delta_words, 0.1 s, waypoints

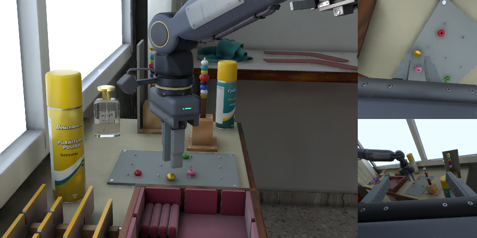R 316 64 1180, -85 7 -52, -48 28 83, 110. L -6 324 821, 0 100 0, -40 0 92, 27. Camera 374, 1 29 96, 100 -2 0

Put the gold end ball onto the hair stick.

R right 0 tipaway 0 L left 1 down 3 near 2 tipaway 0
